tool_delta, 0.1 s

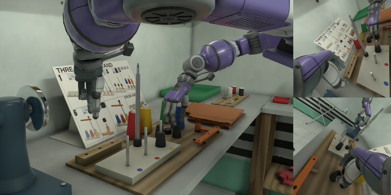R 114 286 924, 0 100 0, -72 0 -70, 33, tips 15 23 124, 24 71 125, 6 71 125, -10 40 66. L -129 178 650, 0 100 0, 27 1 -96, 35, tips 15 -22 124, 24 -72 125, 6 -72 125, -10 -40 66. Base. Camera 360, 0 21 98, 100 -1 0

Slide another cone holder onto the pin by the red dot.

R500498502500500498499t500500500i500500500r500500500 L500500500t500500500i500500500m500500500r500500501 B500500500
